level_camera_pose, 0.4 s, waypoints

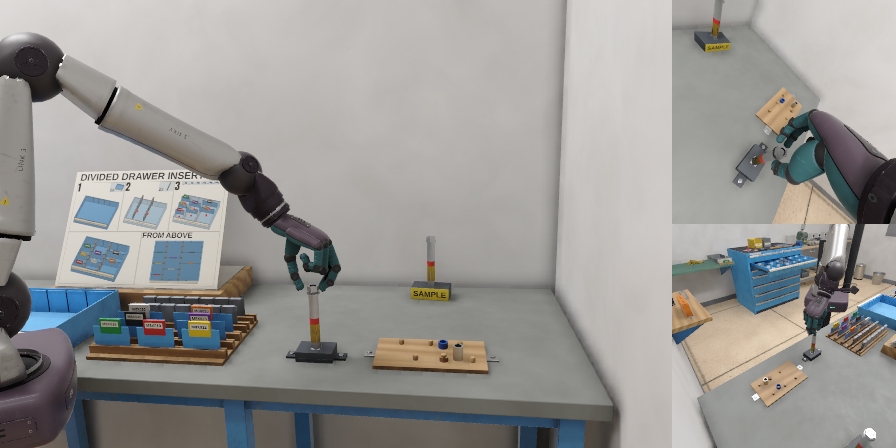R -59 327 1003, -1 100 -1, 100 1 -2, 27, tips 15 26 125, 24 68 125, 6 68 125, -10 40 66, -22 39 59. Base. Camera 473, -1 21 98, 100 4 0
R485582501499600499600501498027t500500500i500500500m500500500r500500500l500500500 B500500500

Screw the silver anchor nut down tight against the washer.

R486581500500600500585500552027i500499500l501500500
